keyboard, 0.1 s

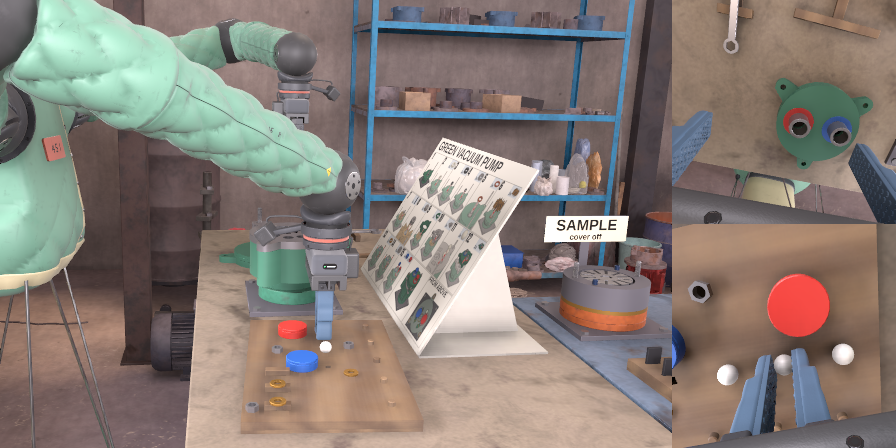R -6 358 925, 0 100 0, -12 0 99, 14. L -83 184 1452, 0 100 0, 17 0 -99, 110. Camera 389, 1 22 98, 100 -3 0

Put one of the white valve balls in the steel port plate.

R> a1 r2 w1 x5
